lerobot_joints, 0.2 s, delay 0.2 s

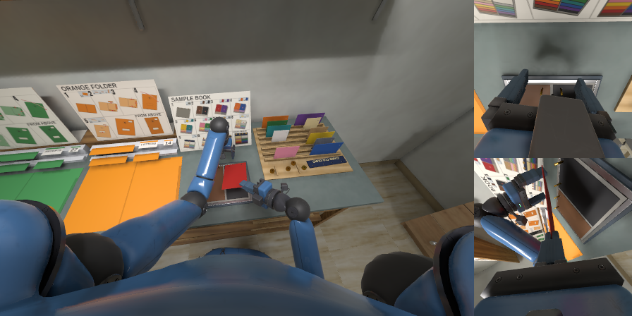R joints -12 -23 139 43 -64 -122, 389 -8 150, 54 75 -39, -37 -21 -90, 1. L joints -13 29 87 -2 -112 11, 595 105 63, 8 2 -100, -1 -100 -2, 94. Torso joints 655. Base. Camera 102 4 731, 58 3 -81, 6 -100 0
{"right_j1.pos": -12.2, "right_j2.pos": -22.9, "right_j3.pos": 139.1, "right_j4.pos": 43.3, "right_j5.pos": -64.0, "right_j6.pos": -121.5, "right_grip.pos": 1, "left_j1.pos": -12.9, "left_j2.pos": 29.1, "left_j3.pos": 86.8, "left_j4.pos": -2.1, "left_j5.pos": -111.5, "left_j6.pos": 11.4, "left_grip.pos": 100, "t1.pos": 654.8, "forward.pos": 0.0, "left.pos": 0.0, "turn_left.pos": 0.0}

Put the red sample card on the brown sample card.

{"right_j1.pos": -26.0, "right_j2.pos": -20.7, "right_j3.pos": 122.5, "right_j4.pos": 54.1, "right_j5.pos": -41.3, "right_j6.pos": -132.3, "right_grip.pos": 0, "left_j1.pos": -12.9, "left_j2.pos": 29.1, "left_j3.pos": 86.9, "left_j4.pos": -2.2, "left_j5.pos": -111.6, "left_j6.pos": 11.4, "left_grip.pos": 100, "t1.pos": 654.9, "forward.pos": 0.0, "left.pos": 0.0, "turn_left.pos": 0.0}
